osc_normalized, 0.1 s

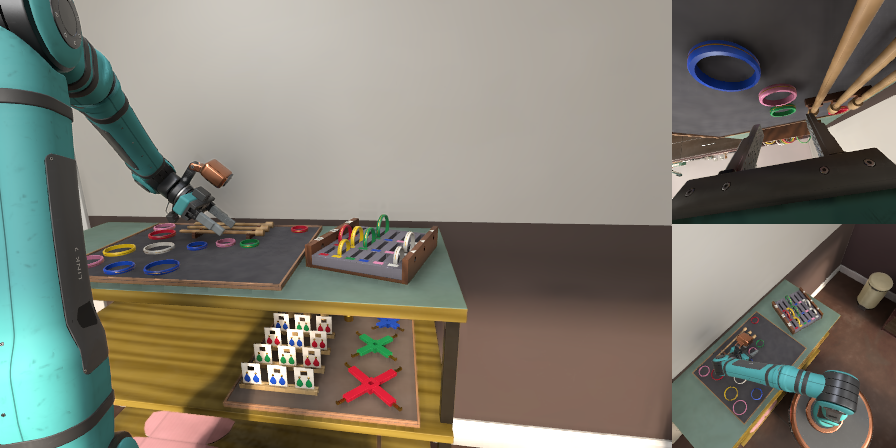R 623 -128 58, -20 -75 -62, 97 -26 0, 60. Camera -340 -292 314, 95 -13 -27, -14 -99 -3

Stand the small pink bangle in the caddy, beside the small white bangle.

[0.000, 0.000, 0.000, 0.000, 0.000, 0.000, -0.09]
